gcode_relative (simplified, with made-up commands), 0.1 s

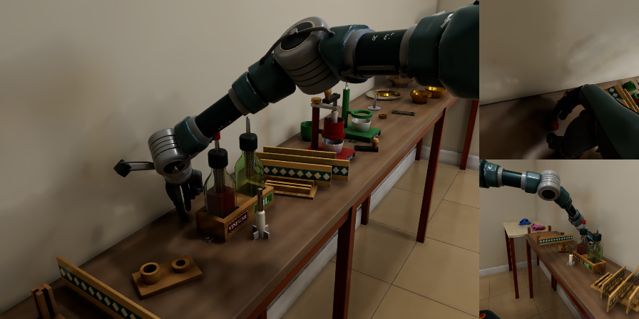R 566 -545 28, -10 -2 -99, 19 -98 0, 30, tips 15 24 124, 23 69 125, 6 69 125, -10 40 66, -21 39 60. Base. Camera 320 278 533, 12 -90 -41, -99 -11 -4

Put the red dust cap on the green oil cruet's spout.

G91 G1 X-0.1 Y-0.2 Z-1.4 A0.0 B0.0 C0.0 S29.9
